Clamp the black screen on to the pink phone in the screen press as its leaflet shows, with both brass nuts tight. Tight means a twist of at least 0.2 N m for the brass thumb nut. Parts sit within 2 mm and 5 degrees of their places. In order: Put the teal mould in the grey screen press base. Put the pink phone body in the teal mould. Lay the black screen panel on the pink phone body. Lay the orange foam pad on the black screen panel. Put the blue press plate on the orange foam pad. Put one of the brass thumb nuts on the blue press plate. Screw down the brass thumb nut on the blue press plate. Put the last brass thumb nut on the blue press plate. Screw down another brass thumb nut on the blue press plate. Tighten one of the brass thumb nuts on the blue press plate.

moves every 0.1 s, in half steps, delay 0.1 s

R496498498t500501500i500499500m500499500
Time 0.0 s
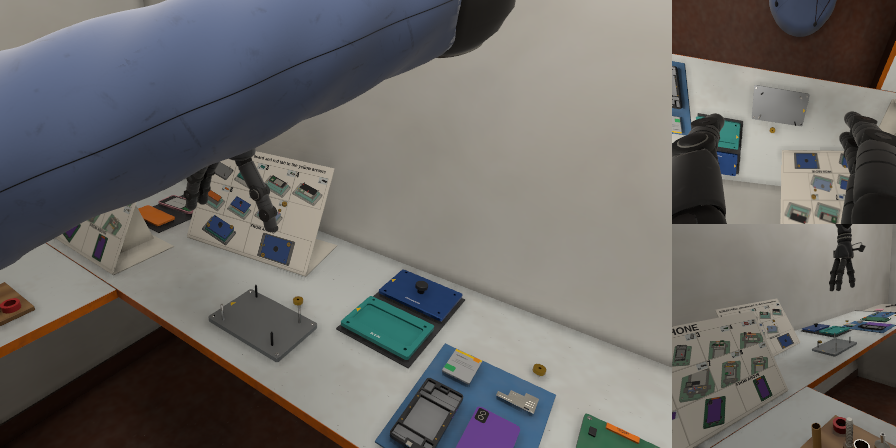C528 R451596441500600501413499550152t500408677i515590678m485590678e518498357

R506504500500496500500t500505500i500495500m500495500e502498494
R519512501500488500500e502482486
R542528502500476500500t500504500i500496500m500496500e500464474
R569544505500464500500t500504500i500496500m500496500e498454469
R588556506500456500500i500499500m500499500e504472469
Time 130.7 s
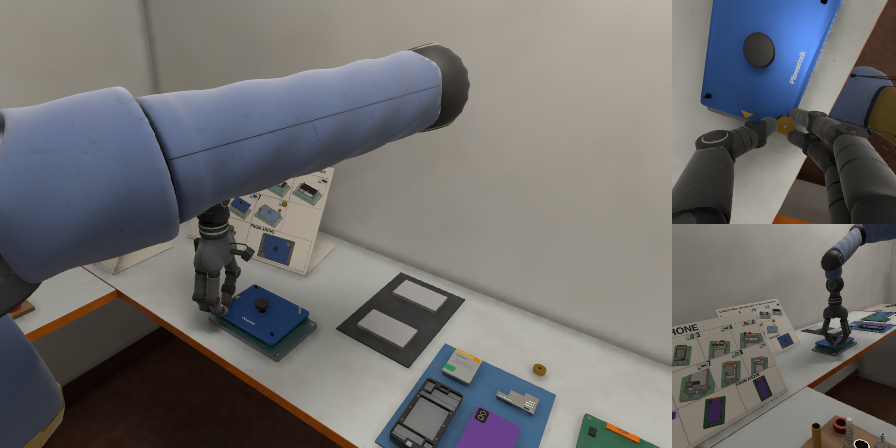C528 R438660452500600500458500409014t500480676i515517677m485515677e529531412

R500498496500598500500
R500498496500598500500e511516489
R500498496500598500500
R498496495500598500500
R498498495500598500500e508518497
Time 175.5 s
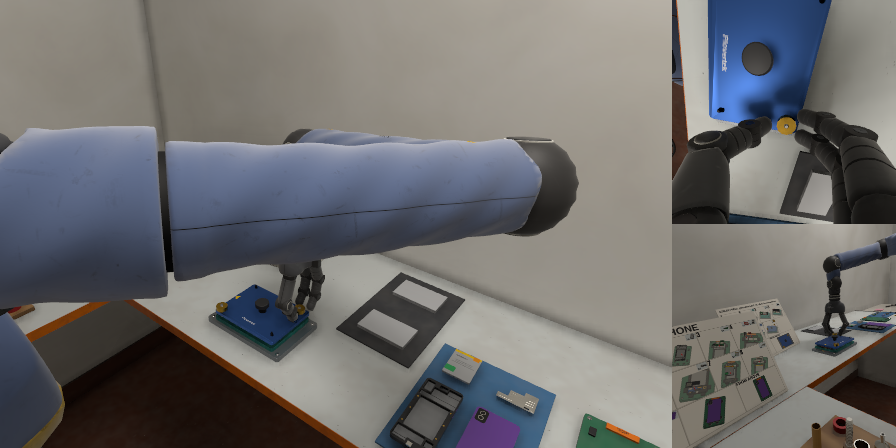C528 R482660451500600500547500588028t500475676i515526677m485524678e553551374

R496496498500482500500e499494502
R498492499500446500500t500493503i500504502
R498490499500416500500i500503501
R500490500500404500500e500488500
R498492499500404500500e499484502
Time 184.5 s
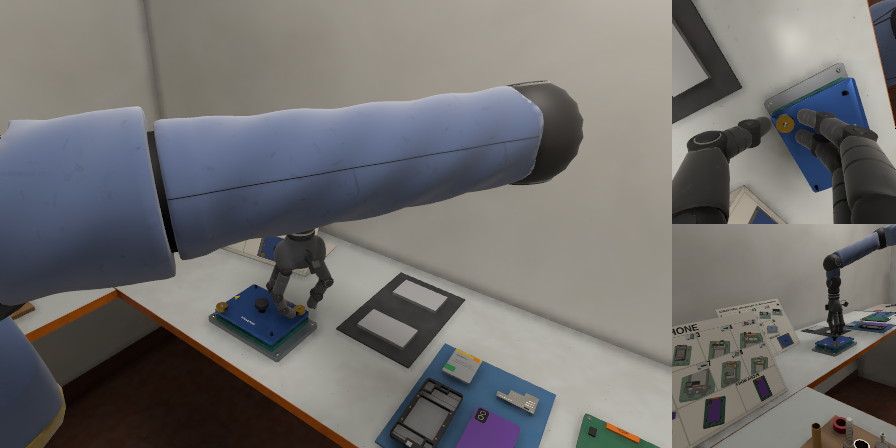C528 R483658451500600500412500452032t500472676i515527678m485527678e552536377

R497498501500400500500
R496498498500402500500
R496498498500402500500e500488500
R496498498500400500500
R496500498500400500500
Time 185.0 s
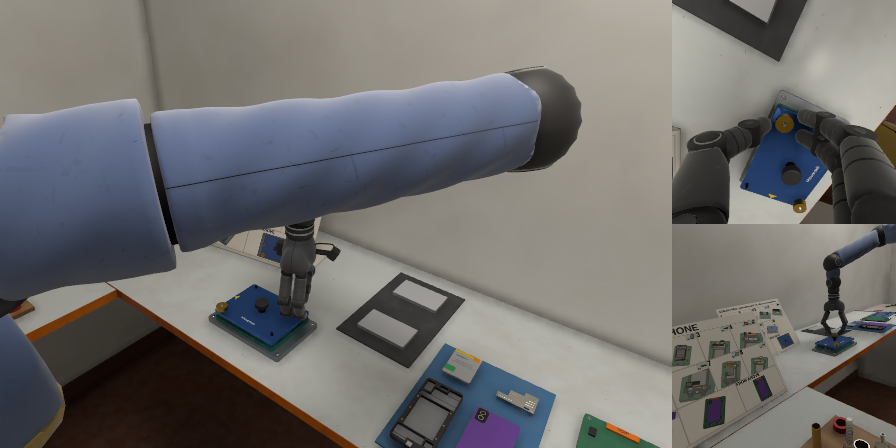C528 R482658452500600500485500401032t500472676i515527678m485527678e551532379

R496502498500400500500e496488505
R496502498500400500500
R496502498500402500500
R496502498500430500500
R498500499500470500500
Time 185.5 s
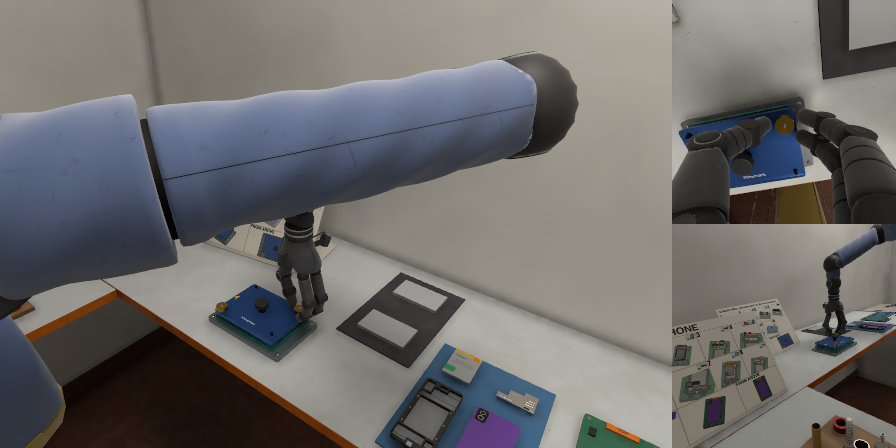C528 R482659451500600500568500427032t500472676i515527678m485527678e550529381

hold
hold
R496498498t500501500i500499500m500498500
Rt500504500i500495500m500495500
Rm500495500
Rt500504500i500495500m500495500
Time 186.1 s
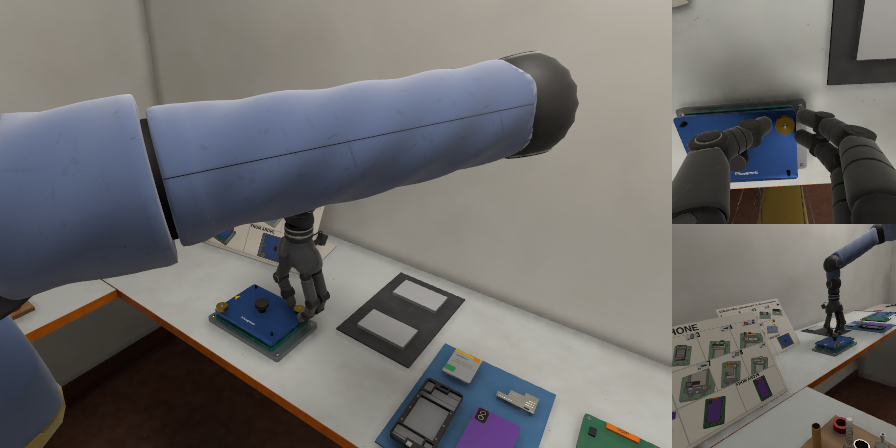C528 R482660451500600500572500431028t500474676i515524678m485524678e550529381

Rt500504500i500495500m500495500
Rt500504500i500495500m500495500
Rt500504500i500495500m500500499
R498498499500528500500t500499500i500495500m500500499e501502498
R498500499500568500500i500495500
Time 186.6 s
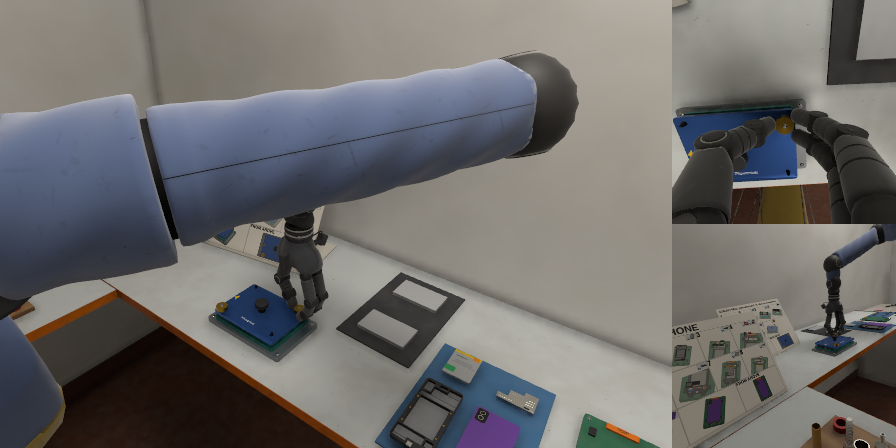C528 R482659451500600500571500430018t500478677i515518678m485521678e550529381

R498500499500594500500t500502500i500499500m500498500
R497500497500600500500t500508498i500498499m500495499e506520492
R496498498501600498500t500512496i500495497m500491498
R499500497501600498500t500512496i500493497
R499500497500600500500t500512496i500492497m500493498e506518490
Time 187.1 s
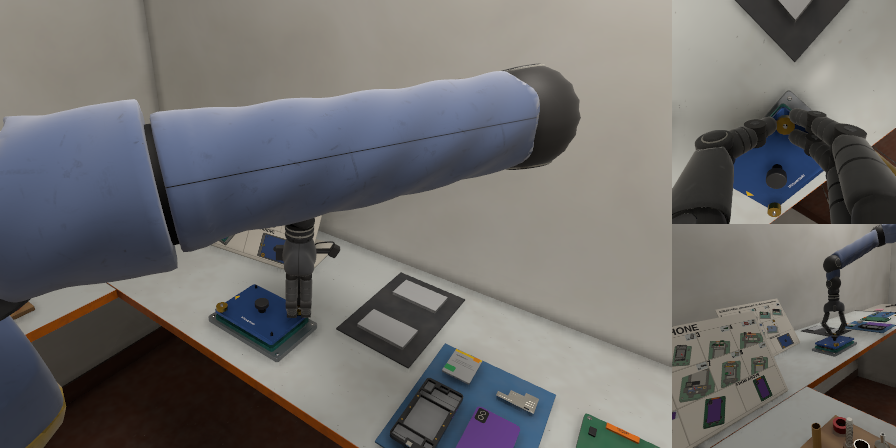C528 R482660452500600500494500400014t500479676i515516678m485517677e550532379

R497498497500600500500
R497498497500600500500
R497498497500600500500m500495498e502516494
R497498497500600500500
R497498497499600497500
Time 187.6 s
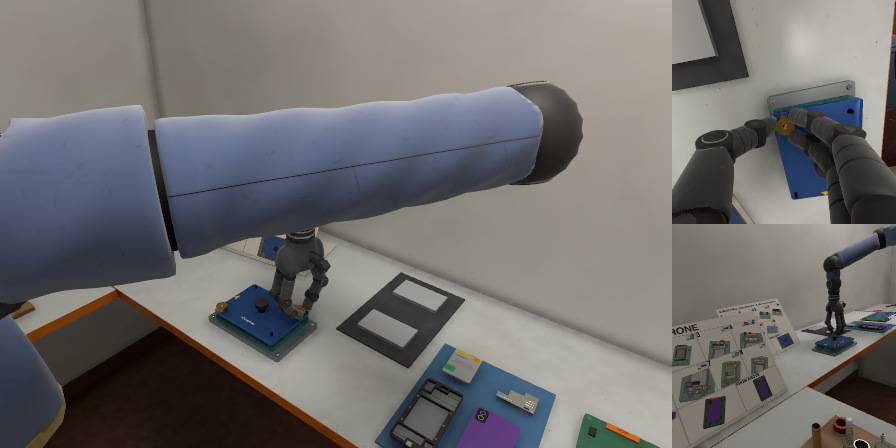C528 R483660451500600501417500444014t500479676i515515677m485517677e551536378

R497498497500600500500
R496498498500600500500
R497498497500600500500
R496498498501600498500e503508497
R496498498501600498500
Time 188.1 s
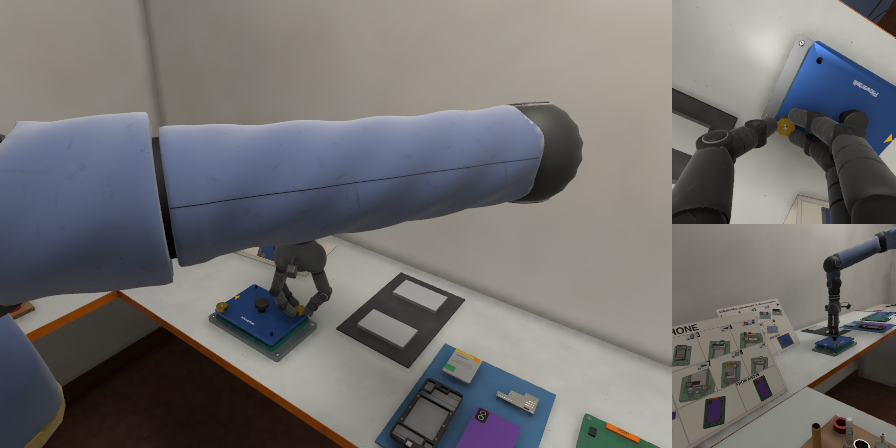C528 R483660451500600500405500532013t500480676i515515677m485517677e552541376

R496498498500600500500
R498498499500600500500
R498498499500598500500e502510496
R498498499501598498500
R498498499501596498500i500494498m500493498
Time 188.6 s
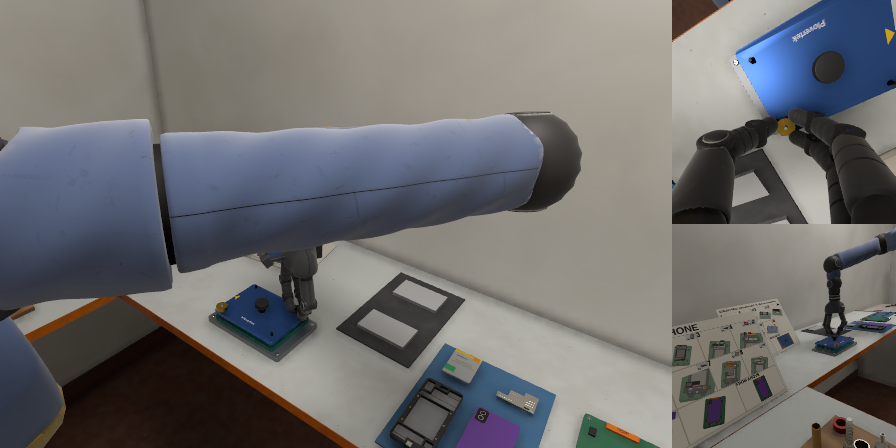C528 R482660451500600500467500595013t500480676i515515677m485518677e552544376

R496498498500596500500e503514493
R490500498501596503500
R483500499501578503500t500512495i500489497m500499500
R475500503499542502500t500505497i500495498m500506501
Rt500497499i500502500m500513503
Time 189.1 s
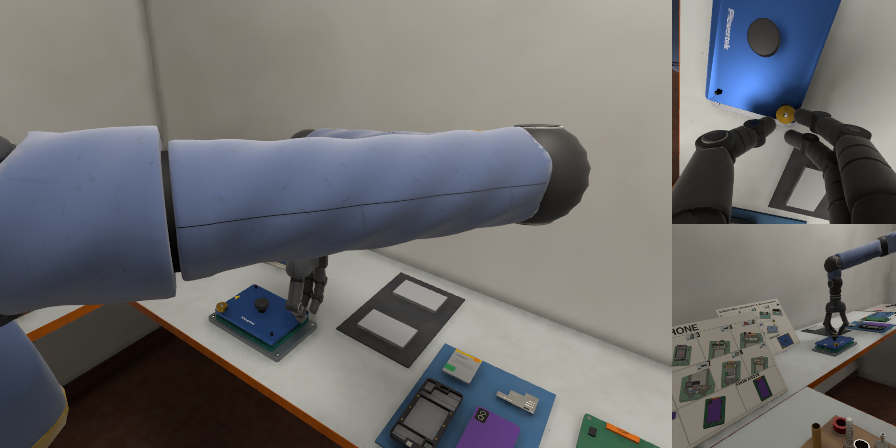C528 R486660449501600500541499591016t500478677i515522678m485511675e553546373

Rt500494499i500505500m500514502
Rt500493500i500505501
Rt500493500i500506501
Rt500492501i500506502
Ri500502501
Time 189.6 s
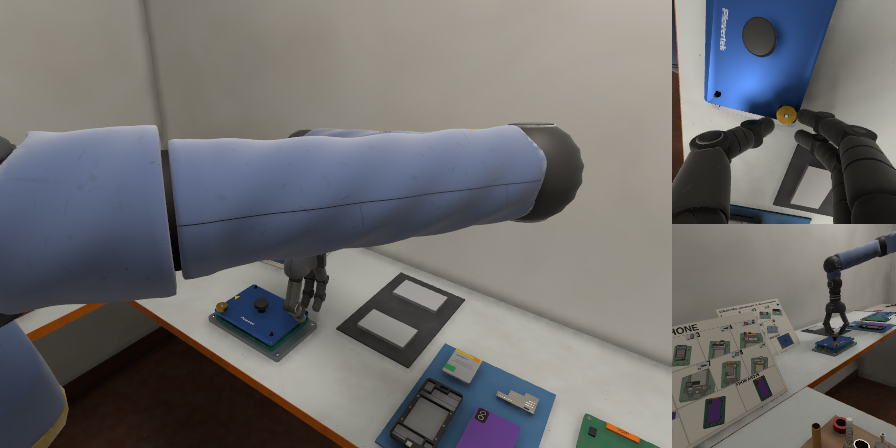C528 R486660449503600499541500591028t500476675i515527678m485526678e553546375

R472494510503484508500t500491502i500499500
R470490509503446508500e503496493
R474486506501418507500t500491502
R486488503500406504500t500498501e505486489
R502494496500404504500t500503500e507486488
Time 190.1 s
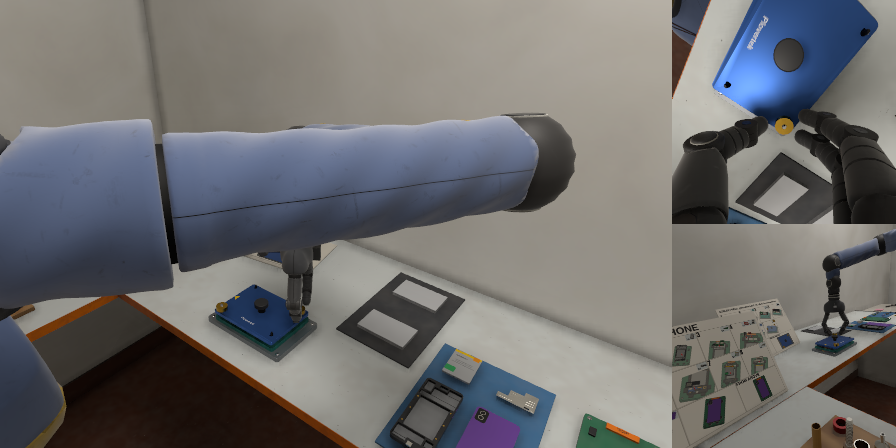C528 R481658451501600500497500600037t500467677i515528678m485526678e552544377

R505496498501402503500t500505500
R503498499499402502500
R499496502500402500500
R497498501500402500500e500490500
R497496501500402500500
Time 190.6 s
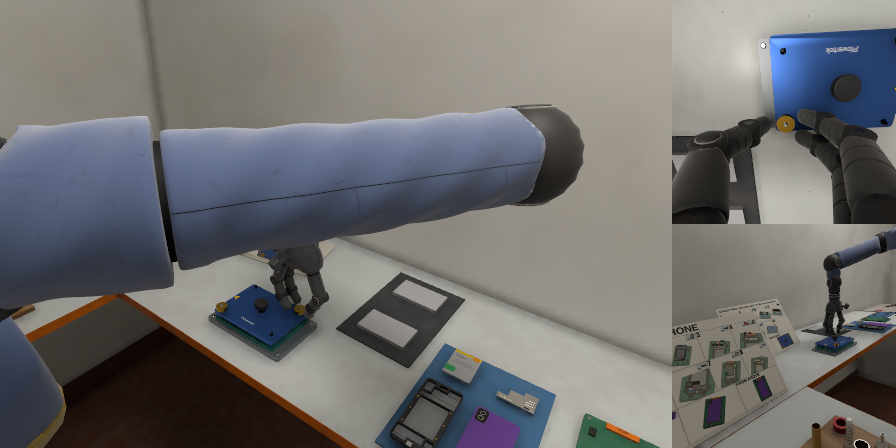C528 R483658451500600500420500560032t500471677i515527678m485526678e552542376

R496496500500402500500e499486502
R496496498500400500500
R498498499500402500500
R497498501500402500500e499486502
R497496501500400500500
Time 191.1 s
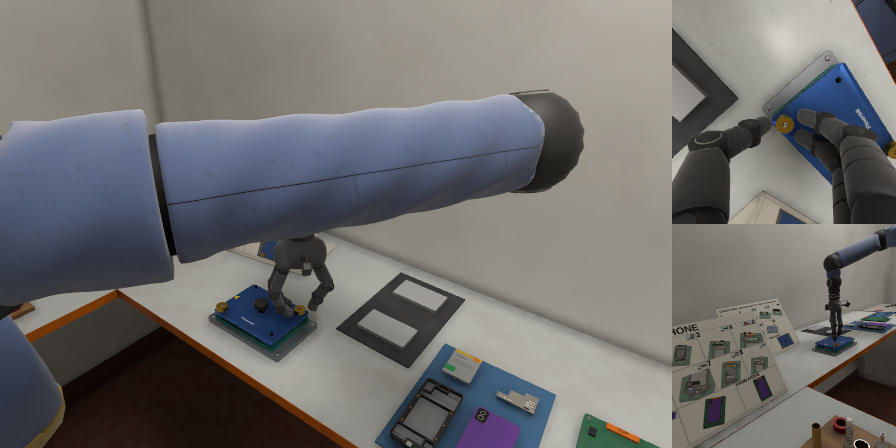C528 R483658451500600500403500474032t500471677i515527678m485526678e552538376

R496496500500402500500
R496498500500402500500e496492505
R496498500500402500500
R496496498500400500500
R496498498500400500500e499484502
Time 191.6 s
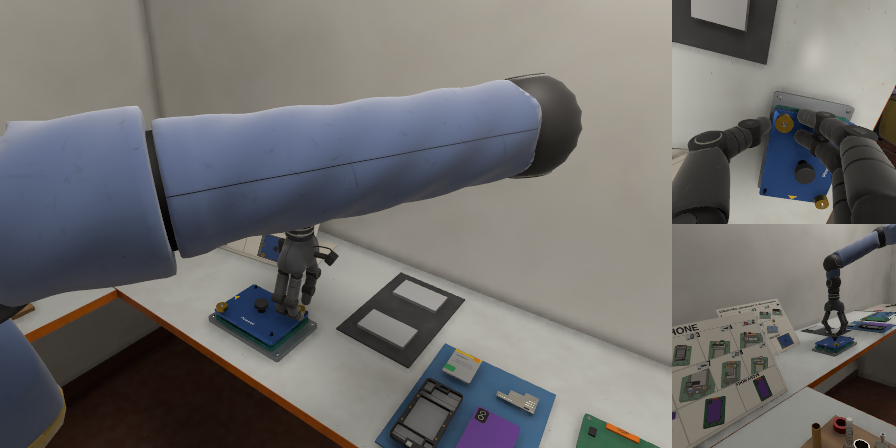C528 R482658451500600500461500408032t500471677i515527678m485526678e551534378

R496502498500402500500
R496504498500402500500
R496506498500402500500e499490502
R498502499500422500500
R496500498500462500500
